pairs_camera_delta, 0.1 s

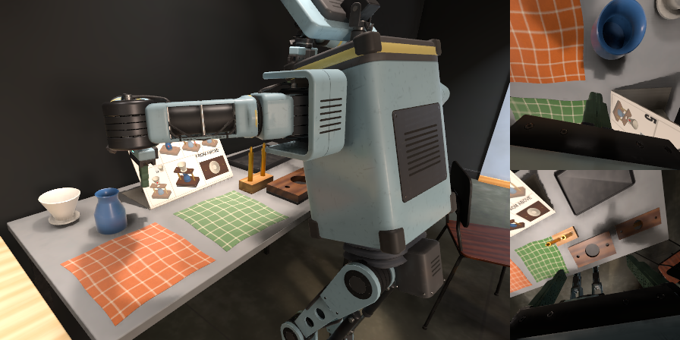R 180 -352 1214, -4 93 36, 77 -20 61, 110. L -344 41 964, -3 93 36, -57 -31 76, 0. Base. Camera 531, 4 -93 -36

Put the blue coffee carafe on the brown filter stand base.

R: position x=-1 y=+0 z=+0 | L: position x=-8 y=-20 z=-13 rotation rx=+0.1 ry=-0.2 rz=-0.1 grip=+37 | base forward=+0 left=+0 turn_left=+0.0
